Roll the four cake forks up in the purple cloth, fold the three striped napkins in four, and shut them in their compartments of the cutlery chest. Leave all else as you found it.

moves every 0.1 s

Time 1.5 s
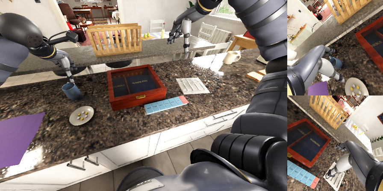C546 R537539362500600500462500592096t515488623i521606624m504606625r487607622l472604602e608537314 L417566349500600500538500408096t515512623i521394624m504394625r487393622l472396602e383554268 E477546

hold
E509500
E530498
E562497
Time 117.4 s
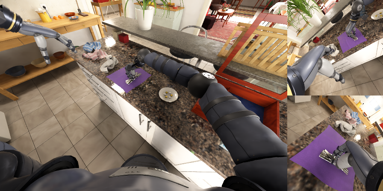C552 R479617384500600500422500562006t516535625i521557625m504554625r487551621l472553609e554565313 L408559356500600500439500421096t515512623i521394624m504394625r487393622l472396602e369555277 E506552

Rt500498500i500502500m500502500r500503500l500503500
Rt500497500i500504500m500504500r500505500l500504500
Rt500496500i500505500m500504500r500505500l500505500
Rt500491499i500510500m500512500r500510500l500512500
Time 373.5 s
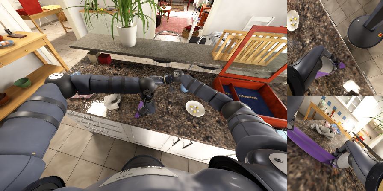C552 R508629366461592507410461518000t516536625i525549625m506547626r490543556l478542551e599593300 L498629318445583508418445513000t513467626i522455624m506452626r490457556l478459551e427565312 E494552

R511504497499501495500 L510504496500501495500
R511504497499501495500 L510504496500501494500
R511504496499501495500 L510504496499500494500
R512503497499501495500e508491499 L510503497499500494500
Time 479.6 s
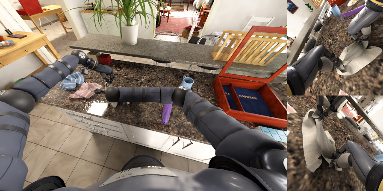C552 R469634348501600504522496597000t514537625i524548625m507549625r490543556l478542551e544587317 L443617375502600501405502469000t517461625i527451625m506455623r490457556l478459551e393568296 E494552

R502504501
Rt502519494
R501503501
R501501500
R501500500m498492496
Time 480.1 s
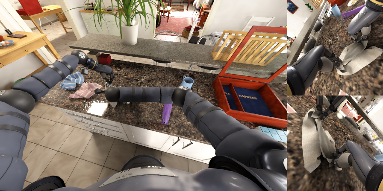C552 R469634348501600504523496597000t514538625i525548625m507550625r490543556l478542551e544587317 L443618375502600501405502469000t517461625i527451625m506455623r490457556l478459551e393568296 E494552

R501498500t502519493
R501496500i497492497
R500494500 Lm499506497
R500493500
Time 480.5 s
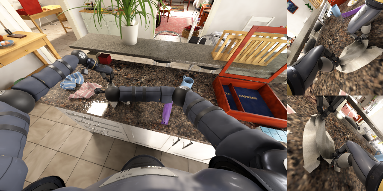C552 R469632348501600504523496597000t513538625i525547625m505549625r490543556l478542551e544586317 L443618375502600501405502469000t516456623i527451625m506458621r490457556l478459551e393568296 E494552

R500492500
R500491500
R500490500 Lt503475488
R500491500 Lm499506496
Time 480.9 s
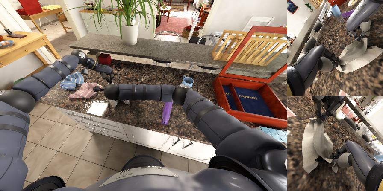C552 R469629348501600504523496597000t513538625i525547625m505549625r490543556l478542551e544585318 L443618375502600501405502469000t516456623i527451625m505459622r490457556l478459551e393568296 E494552

R500495500
Lt503474487i492514493
Lm499507496
Li492515493
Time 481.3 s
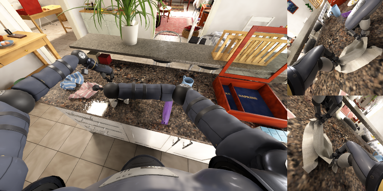C552 R469627348501600504522496597000t513538625i525547625m505549625r490543556l478542551e544584318 L443618375502600501405502469000t516455623i525449626m505458622r490457556l478459551e393568296 E494552

Lt503475488i494517493
hold
hold
hold
hold
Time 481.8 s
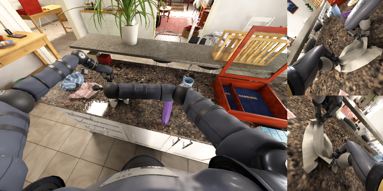C552 R469627348501600504523496597000t513538625i525547625m505549625r490543556l478542551e544584318 L443618375502600501405502469000t516454623i526449626m505459622r490457556l478459551e393568296 E494552

R501495499500498500500 L500496498500501500500
R502490498500497500500 L501491497t502479490i493515494m499505497
R504484497500495500500 L501485495500502500500t502482492i494514495m500504498
R506480496500493500500 L501482494500503500500t501484493
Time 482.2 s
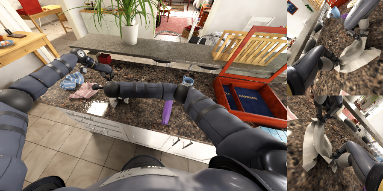C552 R470624347501600504518496598000t513538625i525547625m505549625r490543556l478542551e546583319 L443614374502600501405502470000t516454623i525448626m505459622r490457556l478459551e392567296 E494552

R507479496500492500500e513487506 L501481494500503500500t501485494i495513495m500503499
R506479496500492500500 L501481493500503500500t501487494m501501499
R505479496499492500500 L501480493500503500500t502488495i494510496m501501500
R506479496499492500500 L502481493500504500500
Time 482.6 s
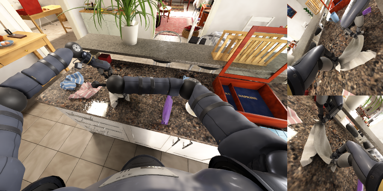C552 R472615346500600504506496600000t513538625i525547625m505549625r490543556l478542551e551578321 L443606371502600501403502475000t517452623i526447626m506458623r490457556l478459551e390563295 E494552

R506479496500492500500 L502481492500504499500i495513495
R506479496500492500500 L502481491501503499500t499489496
R506479495500492500500e511482505 L501482490502502500500t499490496
R506479495500492500500e512475506 L501484488504503500500
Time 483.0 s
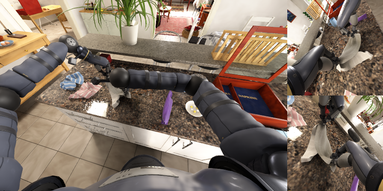C552 R475605344500600504494496600000t513538625i525547625m505549625r490543556l478542551e556573323 L444598367502600503402503479000t517452623i526448626m506458623r490457556l478459551e388561293 E494552

R506479494501491499500e513476505 L501484487504503499500
R506480493503491498500 L501483487504503499500e489492490
R506481492504491498500 L502483487505503499500m499502499
R507481492504491498500 L502484487505503499500
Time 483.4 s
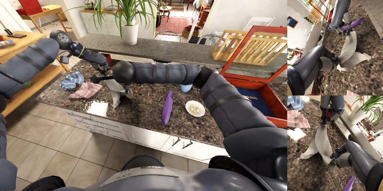C552 R478596341501600508481493598000t513538625i525547625m505549625r490543556l478542551e561564324 L445590362504599510401505484000t517452623i526448626m506458623r490457556l478459551e383558289 E494552

R507481492504491497500 L502484487504503499500
R506481492505491497500 L502484487504503499500
R506481492505492498500 L502484487504503499500
R506481492504492498500 L501484487504503499500
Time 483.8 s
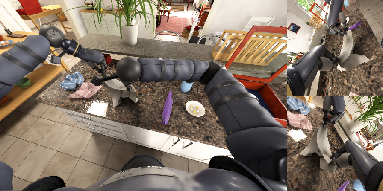C552 R480588338504599515468487594000t513538625i525547625m505549625r490543556l478542551e565560325 L446583357506599516401507489000t516453623i526448626m505459622r490457556l478459551e379557284 E494552

R507481492504491497500 L501484487505503499500
R507481492504491497500 L501484487505502499500
R506481492504491498500 L502484487504503499500
R506482492504491498500 L502485487504503499500
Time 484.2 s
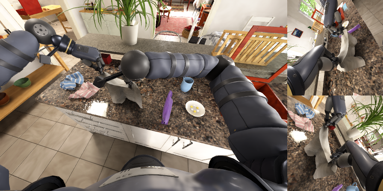C552 R483580335505597522455483588000t513538625i525547625m505549625r490543556l478542551e568555324 L446576351508597523401510494000t516453623i526448626m505459622r490457556l478459551e376555280 E494552

R507481492504491497500e510485498 L502485487504503499500e497499495
R507481492504491497500 L501484487503503500500e494493492
R507481492504491497500 L501485486503504500500
R507481491504491497500 L501484486504504500500
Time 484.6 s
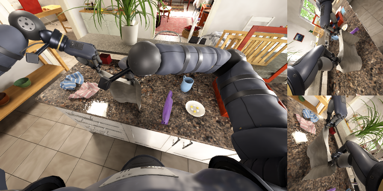C552 R486572331506596529443480579000t513538625i525547625m505549625r490543556l478542551e573549324 L447570346510596528401510499000t516453623i526448626m505459622r490457556l478459551e374553277 E494552

R507480491504492496500 L501485486504503500500
R506481492503492496500 L501485487503503500500
R505485493502493497500 L501488489502503500500
R504489495502495498500 L501492492502502500500
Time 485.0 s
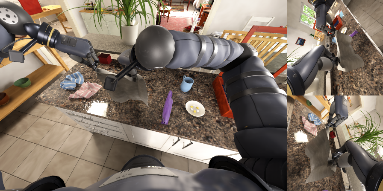C552 R489564328507594534433479571000t513539625i525547625m505549625r490543556l478542551e576544323 L447564341511594532401510504000t516453623i526448626m505459622r490457556l478459551e372552274 E494552

R502494498 L501496496
L500498499
hold
hold
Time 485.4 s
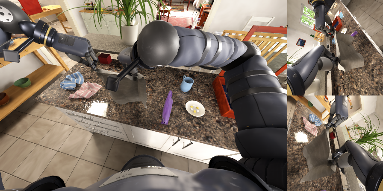C552 R489562328507593535431479569000t513539625i525547625m505549625r490543556l478542551e576543322 L447562339511594533401510505000t516453623i526448626m505459622r490457556l478459551e372551274 E494552

hold
hold
hold
hold
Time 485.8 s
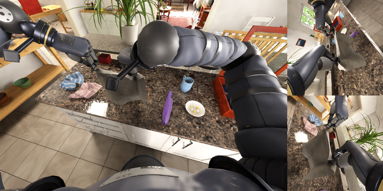C552 R489562328507593535431479569000t513539625i525547625m505549625r490543556l478542551e576543322 L447562340511594533401510505000t516453623i526448626m505459622r490457556l478459551e372551274 E494552

hold
hold
hold
hold
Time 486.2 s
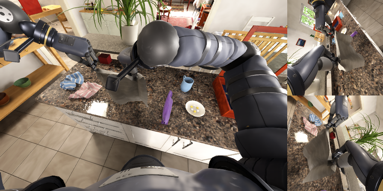C552 R489562328507593535431479569000t513539625i525547625m505549625r490543556l478542551e576543322 L447562340511594533401510505000t516453623i526449626m505459622r490457556l478459551e372551274 E494552

hold
hold
hold
hold
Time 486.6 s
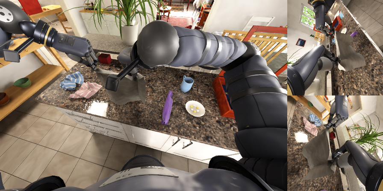C552 R489562328507593535431479569000t513539625i525547625m505549625r490543556l478542551e576543322 L447562340511594533401510505000t516453623i526449626m505459622r490457556l478459551e372551274 E494552

hold
hold
hold
hold
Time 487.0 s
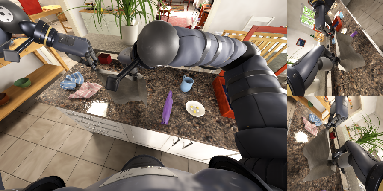C552 R489562328507593535431479569000t513539625i525547625m505549625r490543556l478542551e576543322 L447562340511594533401510505000t516453623i526449626m505459622r490457556l478459551e372551274 E494552

R500503499 L500503499500501501500
R500506499499499500500 L500505497499501501500
R500510498 L500508495498502501500
R499513497499499500500 L499510494498503501500
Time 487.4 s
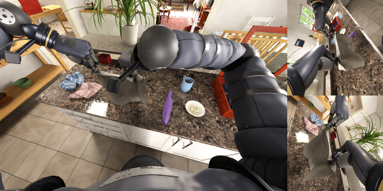C552 R489565327507594534431480569000t513539625i525547625m505549625r490543556l478542551e576545322 L447564338511594531401509507000t516453623i526449626m505459622r490457556l478459551e372552273 E494552

R499514497499499500500 L499512496498503502500i496511496
R499514497498498500500 L500512498498502502500
R499514497 L501511502498501501500
R499515497499499500500 L502510506498501501500
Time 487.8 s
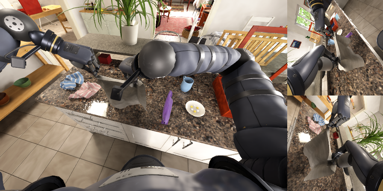C552 R489571326506594533429481568000t513539625i525547625m505549625r490543556l478542551e577549323 L447570337510596528401507510000t516453623i526449626m505459622r490457556l478459551e372554274 E494552

R499515497499499499500 L503509509
R499514498498498499500e503506500 L503509510499501500500
R499514500e504507500 L503509510499500500500
R501514502499499500500e505507498 L503509510499500500500
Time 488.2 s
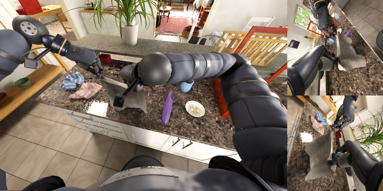C552 R488578325506595531428483567000t513539625i525547625m505549625r490543556l478542551e577553323 L448574341510596526401507510000t516453623i526449626m505459622r490457556l478459551e374555277 E494552

R502512506498499501500 L503508510499500501500
R503510510 L503507510
R504510511498500500500 L503508510499500500500
R503509510 L503509510499501500500
